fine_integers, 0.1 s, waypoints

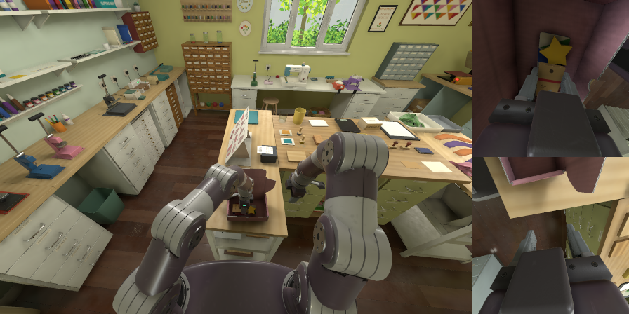R 447 -266 192, 17 0 -98, 98 -3 17, 63. L 455 -43 36, -1 1 -100, -100 2 1, 47. Base. Camera 25 -2 851, 72 0 -70, 0 -100 0
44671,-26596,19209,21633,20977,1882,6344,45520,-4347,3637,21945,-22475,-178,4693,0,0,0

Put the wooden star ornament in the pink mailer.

44678,-26397,19198,21656,20988,1905,6344,45620,-4244,3643,21908,-22430,-163,2428,11,-42,9
